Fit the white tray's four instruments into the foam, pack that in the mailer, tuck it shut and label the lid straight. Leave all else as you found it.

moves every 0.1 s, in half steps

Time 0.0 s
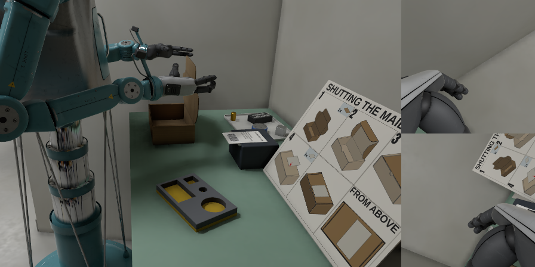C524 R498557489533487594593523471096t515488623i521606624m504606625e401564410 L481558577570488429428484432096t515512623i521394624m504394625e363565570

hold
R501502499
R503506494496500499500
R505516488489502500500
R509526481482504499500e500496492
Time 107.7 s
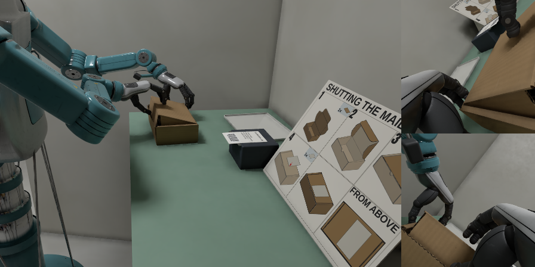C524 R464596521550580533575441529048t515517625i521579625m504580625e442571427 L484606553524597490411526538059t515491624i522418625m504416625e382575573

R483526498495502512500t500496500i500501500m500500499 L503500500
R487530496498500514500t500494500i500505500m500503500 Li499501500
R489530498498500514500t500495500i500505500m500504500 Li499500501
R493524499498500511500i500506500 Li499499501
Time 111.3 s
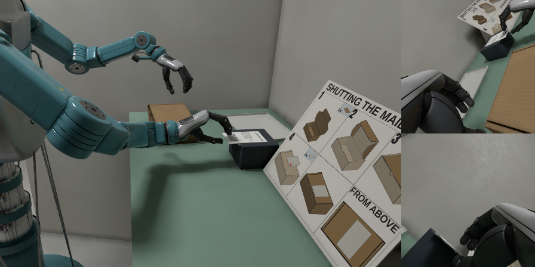C524 R521598471582555517554416511019t516531624i521564625m504565625e446563397 L483589554524597490411526539040t515481625i521426625m504426625e383570577

R523506505e508496518
R511502502
hold
hold
Rt500505500i500495500m500495500
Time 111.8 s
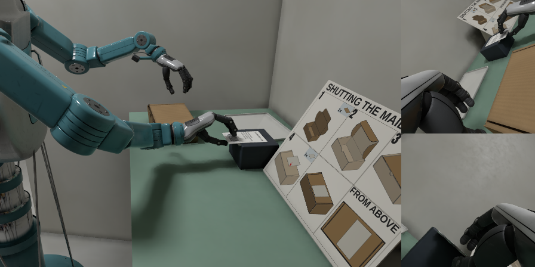C524 R524599472582555517554416511022t515529624i521565625m504566625e447563399 L483589554524597490411526539040t515481625i521426625m504426625e383570577

hold
Rt500505500i500495500m500495500
Rt500505500i500495500m500495500
Rt500505500i500495500m500495500
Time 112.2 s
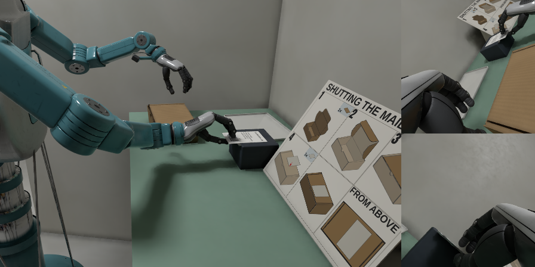C524 R524599472582555517554416511010t515534625i521559625m504560625e447563399 L483589554524597490411526539040t515481625i521426625m504426625e383570577

Rt500505500i500495500m500495500
Rt500505500i500494500m500495500
Rt500505500i500499500m500495500
Rt500505498i500496498m500499499
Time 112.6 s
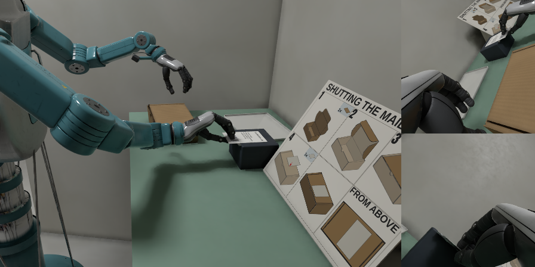C524 R524599472582555517553416511003t515538625i521555626m504555626e447563399 L483589554524597490411526539040t515481625i521426625m504426625e383570577

Rt501515494i499490496m500496497
Rt503523489i498484493m500492495
Rt503523489i498483492m501491495
Rt503521490i499482492m501490495
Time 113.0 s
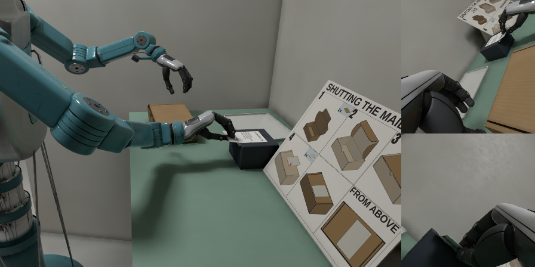C524 R524598472582554517553416511000t515543623i518554625m504555625e447563399 L483589554524597490411526539040t515481625i521426625m504426625e383570577

R499504499t503520491
R496488499
R493472499
R489458498m500493496
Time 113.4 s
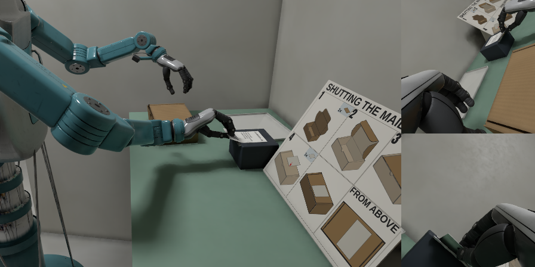C524 R524595472582555517553416511000t515543623i520552625m505553624e448562397 L483590554524597490411526539040t515481625i521426625m504426625e383570577

R486450495
R481440496e508474474
R476432497e509470473
R465430505e506474479
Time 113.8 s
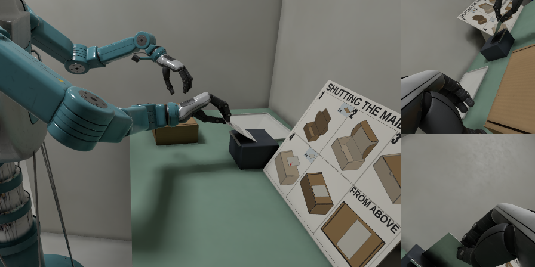C524 R519583471582555517554416511000t515543623i520552625m504553624e449556392 L483590554524597490411526539040t515481625i521426625m504426625e383570577

R457436517e505484494
R448458544501498499500e508500521
R439480571e509516552
R434494586500498500500e507526572
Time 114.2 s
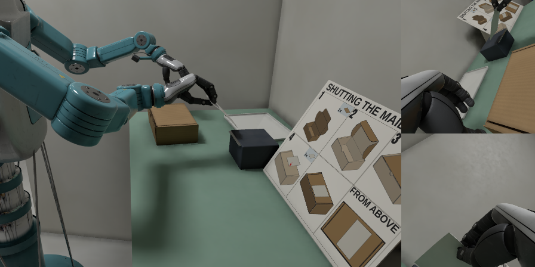C524 R510574477582554518553416512000t515543623i520552625m504553624e451556396 L483589553524597490411526539040t515481625i521426625m504426625e383570577

R434502589e501528581
R435506590500498500500e497528585
R435506590500496500500e493526587
R435506590e486522588 L500500500
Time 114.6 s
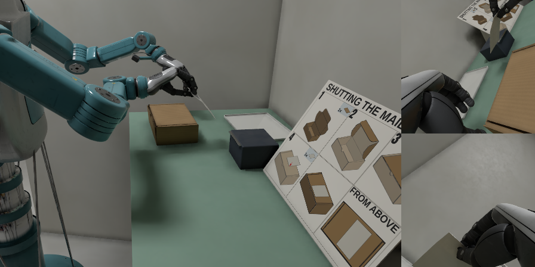C524 R494574499581555520553416512000t515543623i520552625m504553624e450562413 L483590553524597490411526539040t515481625i521426625m504426625e383570577

R437504589500498500500e482520590
R437504589500498500500e476516590
R439510583500496500500e470514585
R454518561
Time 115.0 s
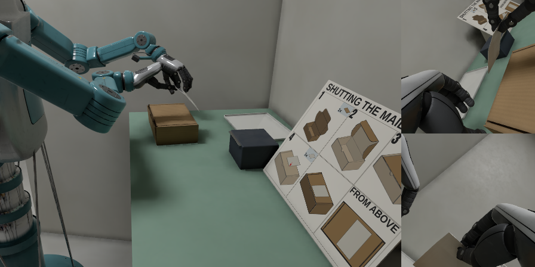C524 R481575517581554521553416513000t515543623i520552625m504553624e445565432 L483589554524597490411526539040t515481625i521426625m504426625e383570577

R472528536
R489522515
hold
R500500500
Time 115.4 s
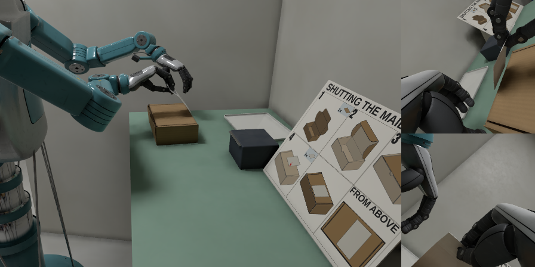C524 R477579522581554521553416513000t515543623i520552625m504553624e442568437 L483589553524597490411526539040t515481625i521426625m504426625e383570577

Rt501520491m500495498
hold
R500504500497498500500 L505498488499504499500t500497500i500501500
R496510499496496499500 L516492468497512494500t500491498i500505499m500502499
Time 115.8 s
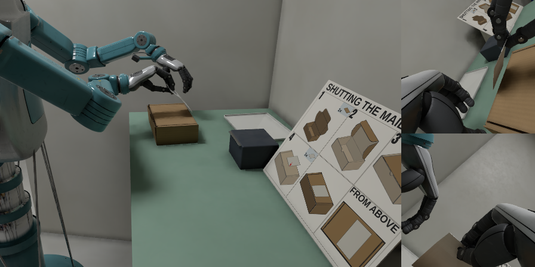C524 R477579522581554522553416514000t515543623i520552625m504553624e442567437 L483589553524597490412526539040t515481625i521426625m504426625e384570577

R490518496 L527488451494518492500t500494500i500505500m500505500
R483528495 L531488444494520489500t500497500
R479534494 L529492442494520489500t500498501i500503501m500504501
R476534494 L525498441495516490500t500501500i499500500m500499500
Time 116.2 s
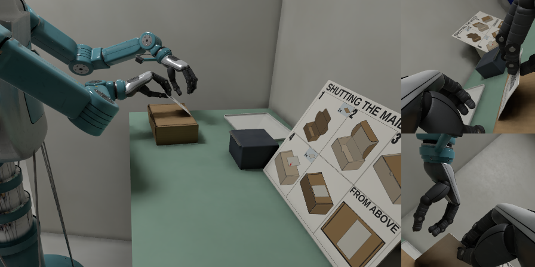C524 R474585521581554522552416516000t515543623i520552625m504553624e440570436 L490587541529594482420534550028t515474624i521431625m504431625e390570572

R477534495e489512500 L518508443496512493500t501492498i500506499m500503499
R480536495 L514518447t500499500i500502500m500503500
R484534496 L510524452t500494499i500504499m500502500
R487532496 L507526454t500489497i500507498m500504499
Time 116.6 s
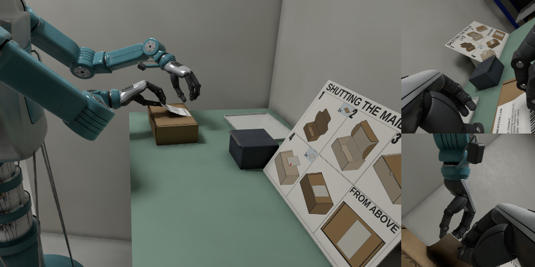C524 R470592520581554522552416516000t515543623i520552625m504553624e437573436 L493590530530593478424537553022t516471624i521435625m504433625e393572566

R491522497 L503526465t499502500i500499500m500501500
R496510499 L501522479
L501518490m500499501
L500516494
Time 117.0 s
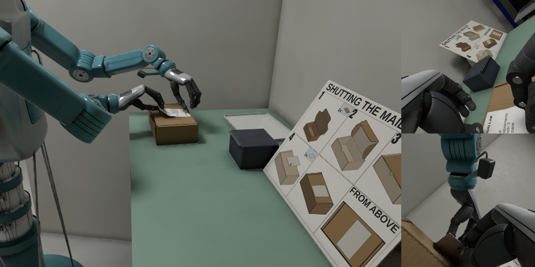C524 R469595520581554522552416516000t515543623i520552625m504553624e436575436 L493595524530593478424537553022t515471624i521434625m504434625e393574563

L500516494
L500518494
L500516494t501501501
hold
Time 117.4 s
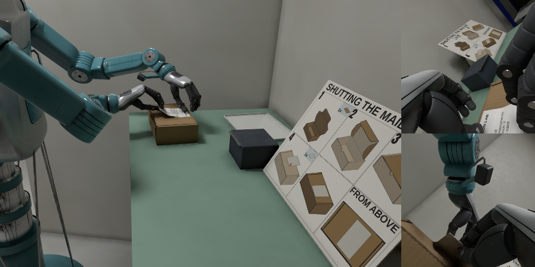C524 R469595520581554522552416516000t515543623i520552625m504553624e436574436 L494597524531593478424538553021t514471623i521434625m504434625e393574562

Rt500510496i500492496m500497498
Rt500499500i500499500m500499500 Lt501504501
Ri500501500m500501500
Rt500498500i500502500m500502500 Lt501505502
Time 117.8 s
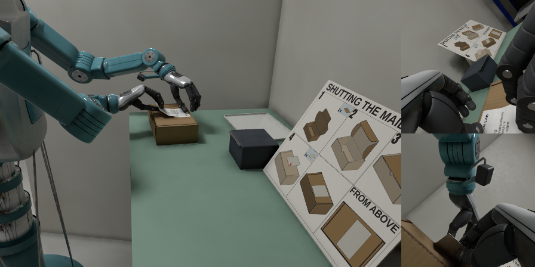C524 R469595520581554522552416516000t515541623i520553625m504553625e436575436 L494597524531593478424538553021t515470624i521434625m504434625e393574562

R501500501t500498500i500502500m500503500 Lt501506502
Ri500502500m500503500
Rt500498500 Lt502507501
hold
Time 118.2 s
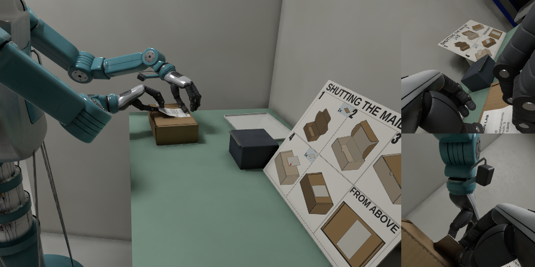C524 R469595520581554522552416516002t515539623i520555625m504557624e436575436 L494596523531593478424538553021t515470624i521434625m504434625e393574562

R503498500t501494500i500506500m500504500 Lt502508501
R504496501t501492500m500505500
R503496500t501491501i501505500m500504501 Lt502508502
R496498499t501493501 Lt502508502
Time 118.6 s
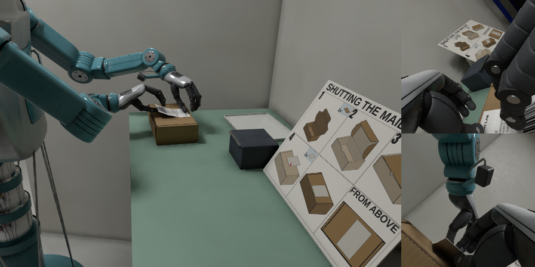C524 R469594520581554522552416516015t515531624i520561625m504561625e436574436 L494596523531593478424538553022t515471624i521434625m504434625e393574562

R491500497
R489500498 Lt502509502
R486500498
R483498498t499500500
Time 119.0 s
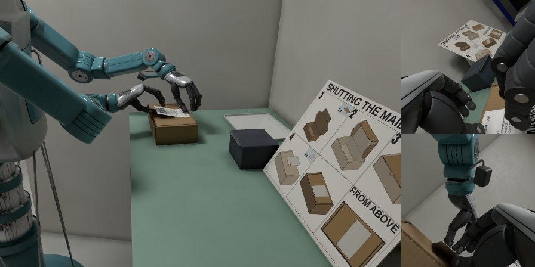C524 R468594519581554522552416516019t516528624i521562625m504562625e436575436 L494596523531593478424538553023t516472625i521434625m504434625e393574562

R483498498t499501500
R480498498
R480500495t500502500 Lt499508501
R480502495t500503500 Lt499508501
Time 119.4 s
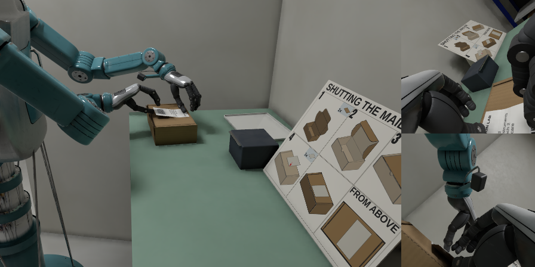C524 R464594519581554522552416516018t515529625i521562625m504562625e435576435 L494596523531593478424538553023t517472625i521434625m504434625e393574562

R484502496 Lt498508501
hold
R500500500 Lt498508500
Lt498508500
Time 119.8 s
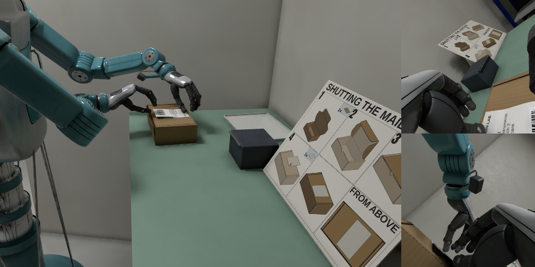C524 R462594518581554522552416516016t515531625i521562625m504562625e434577435 L494596523531593478424538553024t516473625i521434625m504434625e393574562

Lt497508501
Lt497508501
hold
R501502501
R501504501
Lt497508502
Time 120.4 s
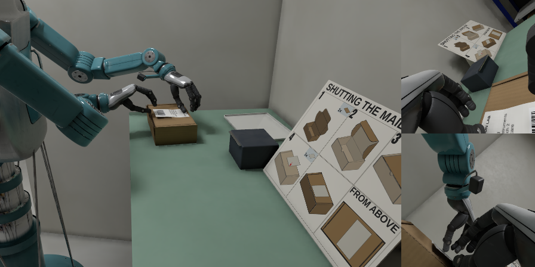C524 R462594518581554522552416516016t515531625i521562625m504562625e434577435 L494596523531593478424538553024t516473624i521434625m504434625e393574562

hold
Lt496508502
hold
R500500500t500502500i500498500m500498500
R484500496t500505499e486516492
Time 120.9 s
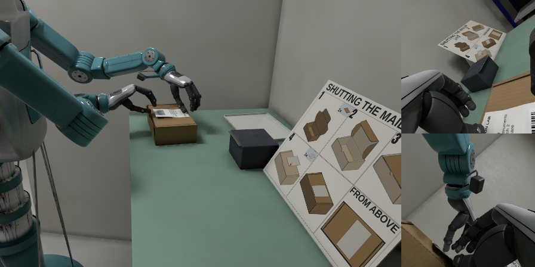C524 R461594518581554522552416516014t515532624i521561625m504561625e434577435 L494596523531593478424538553024t515473625i521434625m504434625e393574562

R469502490499498501500t500502500i500499500m500498500e473528485
R467514483499498504500t500503499i500499499e468532476
R478528477499498504500t501509497i500494498m500496498e472530468 Lt496508500
R493544475499496507500t500501500i500500501m500499500e483522462
